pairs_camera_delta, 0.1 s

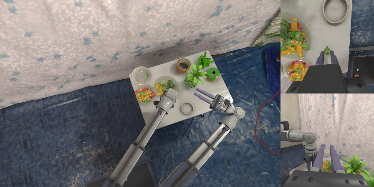R 312 -9 1236, -85 -49 17, 52 -80 29, 18. L 168 90 1453, -1 34 94, 32 89 -32, 20. Camera 1457, 0 -34 -94

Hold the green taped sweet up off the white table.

R: position x=+1 y=+0 z=-4 rotation rx=+0.0 ry=-0.1 rz=+0.0 | L: position x=+0 y=-1 z=-3 grip=-6
